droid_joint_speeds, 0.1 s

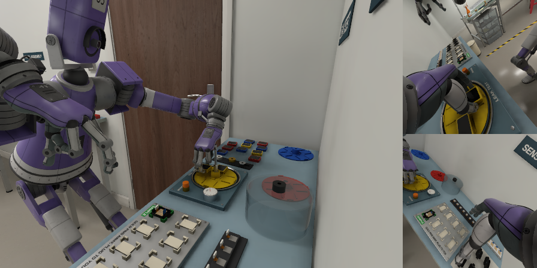R joints 97 65 -28 128 82 -97 33, 447 -230 1033, -1 0 -100, 94 35 0, 96, tips 15 -12 123, 24 105 124, 6 106 125, -10 40 67. L joints 84 54 -47 104 99 -80 -50, 474 175 848, 0 0 -100, 0 100 0, 33, tips 15 -21 124, 24 -69 126, 6 -69 125, -11 -43 55. Torso joints 329. Base. Camera 798 -422 1193, -46 83 -31, 88 48 -2

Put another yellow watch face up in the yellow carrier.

[0.00, 0.00, 0.00, 0.00, 0.00, 0.00, 0.00, 0.00, 0.000, 0.000, 0.000, 0.000, 0.000, 0.000, 0.000, 0.000, 0.000, 0.000, 0.000, 0.000, -0.06, -0.01, -0.02, 0.01, -0.05, 0.06, -0.01, 0.81, 0.000, 0.000, 0.000, 0.000, 0.000, 0.000, 0.000, 0.000, 0.000, 0.000, 0.000, 0.000, 0.000, 0.000, 0.000, 0.00]
